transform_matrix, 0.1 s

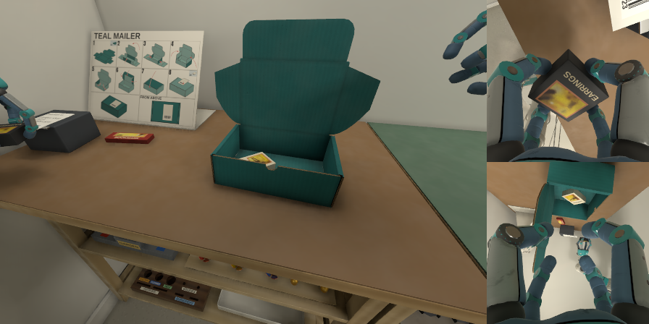R 507 -219 219, 7 77 -64, -78 44 44, 44, tips 0 -29 123, 28 0 123, 0 28 123, -28 0 123. L 380 533 98, -1 0 -100, 88 48 -1, 51, tips 0 32 123, 31 0 123, 0 -33 123, -33 0 123. Base. Head 13 34. Camera 162 19 258, 81 18 -56, 22 -98 0
right matrix: -0.617 -0.784 0.071 0.507 -0.470 0.440 0.765 -0.219 -0.631 0.438 -0.640 0.219; gripper: 0.044; thumb: 0.000 -0.029 0.123; index: 0.028 0.000 0.123; middle: 0.000 0.028 0.123; ring: -0.028 0.000 0.123
left matrix: -0.478 0.878 -0.006 0.380 0.878 0.478 0.000 0.533 0.003 -0.005 -1.000 0.098; gripper: 0.051; thumb: 0.000 0.032 0.123; index: 0.031 0.000 0.123; middle: 0.000 -0.033 0.123; ring: -0.033 0.000 0.123
base: 0.000 0.000 0.000
head: 0.220 0.599

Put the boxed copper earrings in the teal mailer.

right middle: 0.000 0.028 0.124; ring: -0.029 0.000 0.123
left matrix: -0.479 0.878 -0.011 0.379 0.878 0.479 -0.002 0.532 0.003 -0.010 -1.000 0.101; gripper: 0.036; thumb: 0.000 0.022 0.120; index: 0.018 0.000 0.119; middle: 0.000 -0.018 0.119; ring: -0.020 0.000 0.119
